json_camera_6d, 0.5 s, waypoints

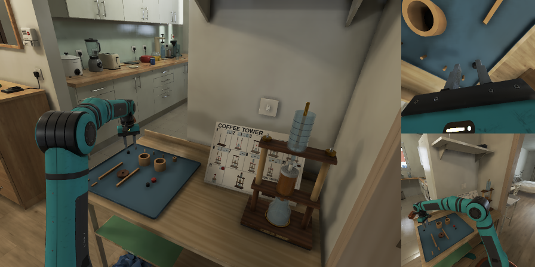R -393 69 1203, -2 91 41, -93 13 -35, 35. Base. Camera 676, 4 -90 -44
{"arm": {"position": [-0.393, 0.069, 1.203], "rotation": [0.371, 0.390, -0.843, -0.928, 0.132, -0.348], "gripper": 0.035}, "base": [0.000, 0.000, 0.000]}

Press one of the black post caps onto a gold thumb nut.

{"arm": {"position": [-0.419, 0.078, 1.228], "rotation": [0.337, 0.428, -0.839, -0.941, 0.116, -0.318], "gripper": 0.035}, "base": [0.000, 0.000, 0.000]}
